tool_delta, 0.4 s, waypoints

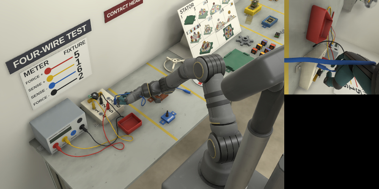R -104 1048 982, -77 41 49, -58 -12 -80, 8, tips 15 25 90, 15 54 91, 5 36 62. Base. Camera 1130, 0 72 69, 100 1 0

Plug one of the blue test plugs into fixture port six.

R496466439498497480501t500500500i500500500m500500500 B500500500
